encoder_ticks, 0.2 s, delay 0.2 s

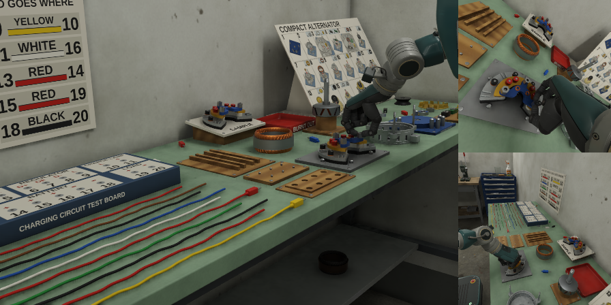R joints 16 78 -41 116 36 -50 60, 465 -343 38, 0 0 -100, 99 -16 0, 2, tips 15 34 106, 19 58 108, 7 44 66, -10 40 58, -21 39 53. Torso joints 764. Base. Camera -178 815 368, 66 -71 -27, -74 -67 -4
2231,2939,1582,3366,2452,1476,2727,2,15,34,106,19,58,108,7,44,66,-10,40,58,-21,39,53,764,0,0,2048

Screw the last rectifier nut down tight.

2232,2925,1588,3369,2432,1434,2769,0,20,54,95,22,39,96,7,45,63,-11,42,57,-21,40,52,764,0,0,2048
